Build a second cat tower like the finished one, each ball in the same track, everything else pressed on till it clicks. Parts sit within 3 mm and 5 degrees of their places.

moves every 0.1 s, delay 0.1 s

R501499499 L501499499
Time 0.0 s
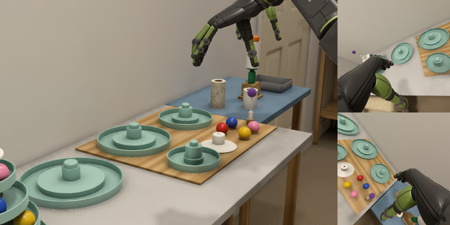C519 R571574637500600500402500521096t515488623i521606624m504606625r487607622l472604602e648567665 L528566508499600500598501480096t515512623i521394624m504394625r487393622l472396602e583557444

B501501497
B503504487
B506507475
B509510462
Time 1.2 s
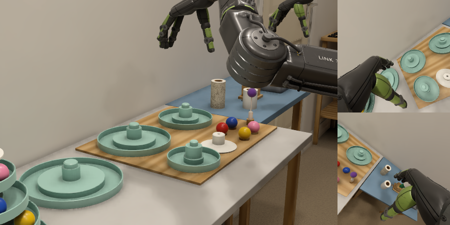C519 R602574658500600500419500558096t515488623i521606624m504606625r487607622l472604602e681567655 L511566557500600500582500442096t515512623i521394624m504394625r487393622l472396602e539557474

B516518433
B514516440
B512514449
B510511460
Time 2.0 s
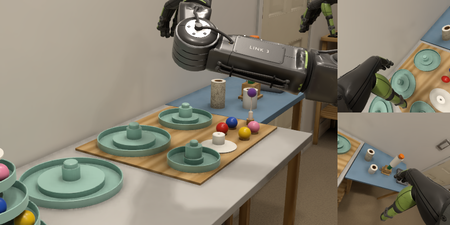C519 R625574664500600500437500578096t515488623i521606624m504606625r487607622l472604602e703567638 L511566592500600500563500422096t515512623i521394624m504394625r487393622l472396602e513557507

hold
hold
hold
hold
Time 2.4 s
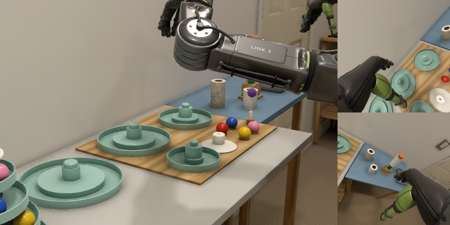C519 R625574664500600500437500578096t515488623i521606624m504606625r487607622l472604602e703567638 L511566591500600500563501423096t515512623i521394624m504394625r487393622l472396602e514557507

hold
hold
hold
Li501500500r500505501
Lm501500500r500528499l501515506
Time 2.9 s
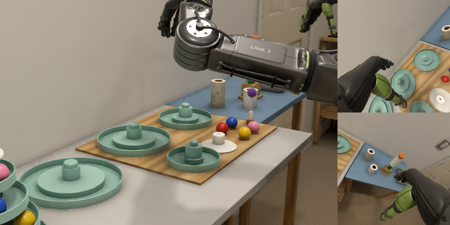C519 R625574664500600500437500578096t515488623i521606624m504606625r487607622l472604602e703567638 L511566591500600500563501422096t515512623i521394624m504394625r487393622l472396602e513557507

Li502500500m502500500r501560478l505546502
Lr502559452l507563478
Lr504535447l506548454
Ll503520458
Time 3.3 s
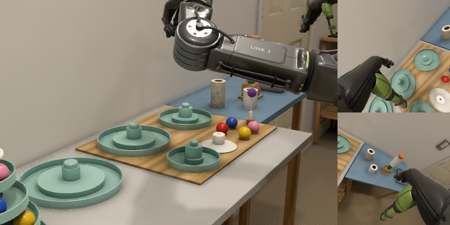C519 R625574664500600500437500578096t515488623i521606624m504606625r487607622l472604602e703567638 L511566591500600500563501423096t515512623i523395624m506394625r490458589l477453595e513557507

Ll500500479
Lr500500498l500498494
L501502500t500491501i501512501m500509500r500500499l501500497
L505509502t500488501i501515501m500512500
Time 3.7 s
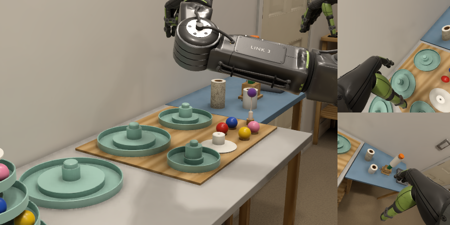C519 R625574664500600500437500578096t515488623i521606624m504606625r487607622l472604602e703567638 L511566591500600500563501423096t515512623i523395624m506394625r490460567l478460562e513557507

L510519506500501500500t500487501i500513500m500512500
L514530510t500488500i500511500m500512500l500500499
L518537512500502500500t500488500i500505500m500512500
L519541513500502500500t500494500i500506500m500505500
